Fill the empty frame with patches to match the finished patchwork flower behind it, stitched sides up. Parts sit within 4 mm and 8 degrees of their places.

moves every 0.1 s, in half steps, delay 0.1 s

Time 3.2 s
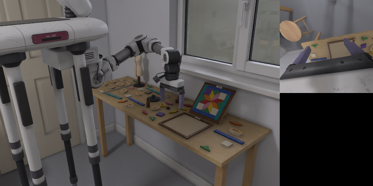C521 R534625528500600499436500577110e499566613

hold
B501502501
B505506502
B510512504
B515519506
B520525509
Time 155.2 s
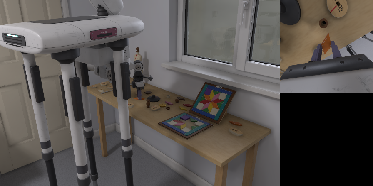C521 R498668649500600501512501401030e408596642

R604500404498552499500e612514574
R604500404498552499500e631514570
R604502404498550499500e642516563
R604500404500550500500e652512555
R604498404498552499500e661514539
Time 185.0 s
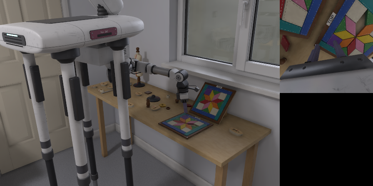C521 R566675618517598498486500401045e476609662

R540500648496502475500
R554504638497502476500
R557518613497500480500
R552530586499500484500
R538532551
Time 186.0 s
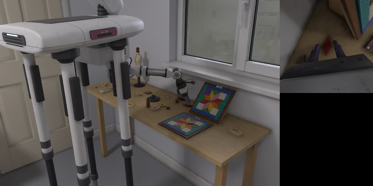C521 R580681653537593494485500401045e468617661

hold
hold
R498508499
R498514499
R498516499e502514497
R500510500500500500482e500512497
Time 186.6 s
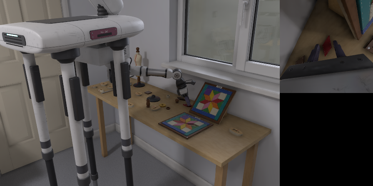C521 R580682653537593495485500401045e468618661

hold
hold
hold
hold
hold
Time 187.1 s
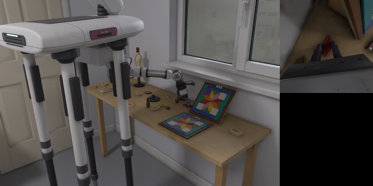C521 R580683653537593495485500401030e468619660

hold
R500490500
R498478499
R494460491
R487450481
R473454454
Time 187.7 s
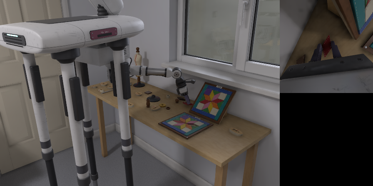C521 R579677651537593495486500401030e466615661

R460468428
R450484397
R449494378500498500500
R457500367
R469500363
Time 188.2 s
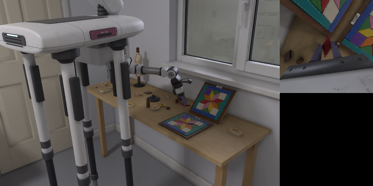C521 R568672626538593495486500401030e461614661

R484500359e558524494
R497500358500498500500
R510502360
R521504368
R527514389497500500500
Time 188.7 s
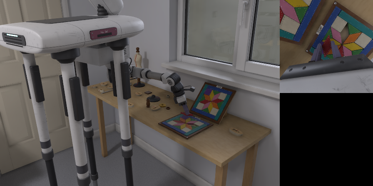C521 R569673591537593496487501401030e483620658

R525524412
R518526447
R510520472
R503510492
hold
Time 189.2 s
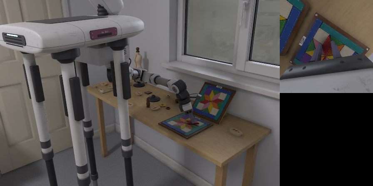C521 R573678578537593495487500401030e495625653

hold
R500500500
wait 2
R500506500
R498510499
R497514500
R499514502
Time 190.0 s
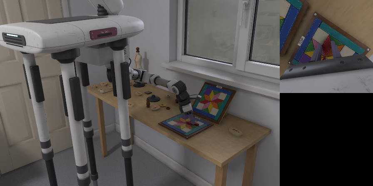C521 R572679578537593495487500401030e495626653

R502512501
R500508500
R500504500
R500502500
hold
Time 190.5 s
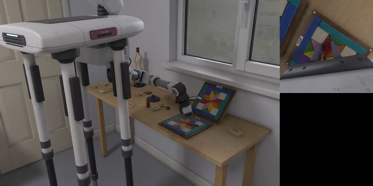C521 R572681578537593495487500401030e495627653

hold
R500500500500500500510
R500500500500500500505
hold
hold
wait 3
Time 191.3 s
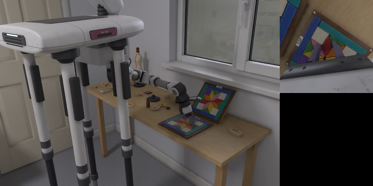C521 R572681578537593495487500401040e495627653

hold
hold
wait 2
R500494500
R497484500500500500540
R491468499500500503540
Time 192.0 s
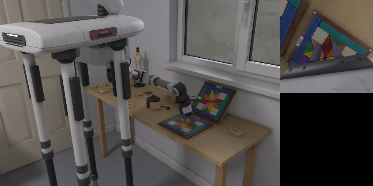C521 R572680578537593495487500401035e495626653

R481452499503500507540
R462440498504500515540
R442432496506500523540
R421430494504500532540
R410430493505500535540
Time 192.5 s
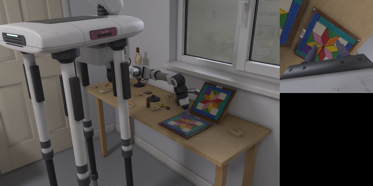C521 R561665577523597497487500401075e499617655

R411436494505502535535e520448502
R423444495505502531500e520428502
R446460496504500522500e517434500
R468474497502500514500
R487490498500500507500
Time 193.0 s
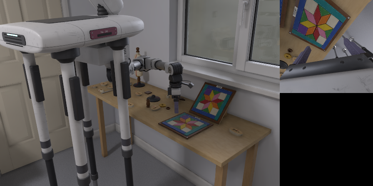C521 R545653575502600500487501401110e502604655

hold
hold
hold
hold
hold
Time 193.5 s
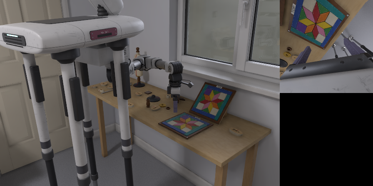C521 R545652575500600500487500401110e503603655

hold
hold
hold
hold
hold
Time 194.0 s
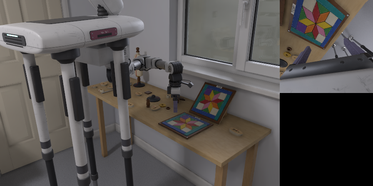C521 R545652575500600500487500401110e503603655

done
